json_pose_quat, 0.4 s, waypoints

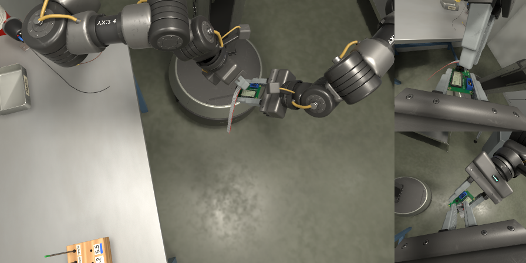R 470 -114 236, 18 55 -82, 86 31 40, 16. L 479 -97 188, -48 -62 -63, -85 51 14, 39. Camera 780 -297 961, -27 6 -96, 22 98 0
{"right": {"position": [0.470, -0.114, 0.236], "rotation": [0.072, -0.511, -0.805, -0.293], "gripper": 0.016}, "left": {"position": [0.479, -0.097, 0.188], "rotation": [0.404, 0.472, -0.769, 0.154], "gripper": 0.039}}

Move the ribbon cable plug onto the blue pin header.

{"right": {"position": [0.472, -0.105, 0.241], "rotation": [0.022, -0.376, -0.877, -0.300], "gripper": 0.000}, "left": {"position": [0.480, -0.097, 0.187], "rotation": [0.403, 0.472, -0.769, 0.154], "gripper": 0.030}}
